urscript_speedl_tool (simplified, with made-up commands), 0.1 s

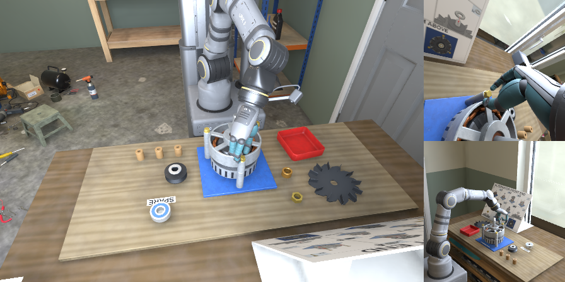R 63 395 394, 2 100 2, -58 2 -81, 12, tips 13 22 105, 13 57 105, 6 36 62. Base. Camera 527, -1 67 74, 100 1 0

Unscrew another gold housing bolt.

speedl(in_tool([-0.006, -0.003, 0.012, 0.03, -0.05, 2.10]), a=5)
rq_move(217)
set_thumb([0.000, 0.000, 0.000])
set_index([0.000, 0.000, 0.000])
set_middle([0.000, 0.000, 0.000])
set_base([0.000, 0.000, 0.00])
